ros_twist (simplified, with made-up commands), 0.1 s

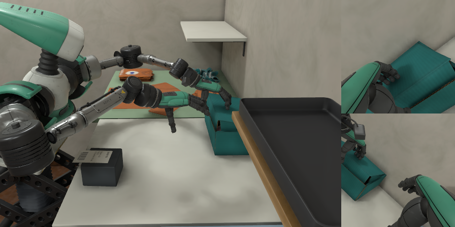R 575 -110 1002, 43 17 -88, 83 30 47, 96, tips 15 -10 124, 21 104 125, 4 104 126, -13 105 122, -28 102 104. L 689 148 934, 27 1 -96, -96 -2 -27, 67, tips 15 -6 124, 21 -87 125, 4 -89 125, -12 -88 122, -28 -88 110. Base. Camera 566 -1029 1418, -5 92 -40, 100 5 0

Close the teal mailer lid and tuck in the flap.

right_twist: {linear: {x: 0.000, y: 0.000, z: 0.000}, angular: {x: 0.00, y: 0.00, z: 0.00}}
right_gripper: {position: 0.096}
right_thumb: {thumb_x: 0.000, thumb_y: 0.000, thumb_z: 0.000}
right_index: {index_x: 0.000, index_y: 0.000, index_z: 0.000}
right_middle: {middle_x: 0.000, middle_y: 0.000, middle_z: 0.000}
right_ring: {ring_x: 0.000, ring_y: 0.000, ring_z: 0.000}
right_little: {little_x: 0.000, little_y: 0.000, little_z: 0.000}
left_twist: {linear: {x: -0.002, y: 0.001, z: -0.013}, angular: {x: -0.01, y: 0.06, z: 0.00}}
left_gripper: {position: 0.064}
left_thumb: {thumb_x: 0.000, thumb_y: 0.000, thumb_z: 0.000}
left_index: {index_x: 0.000, index_y: 0.000, index_z: 0.000}
left_middle: {middle_x: 0.000, middle_y: 0.000, middle_z: 0.000}
left_ring: {ring_x: 0.000, ring_y: 0.000, ring_z: 0.000}
left_little: {little_x: 0.000, little_y: 0.000, little_z: 0.000}
cmd_vel: {linear: {x: 0.000, y: 0.000}, angular: {z: 0.00}}
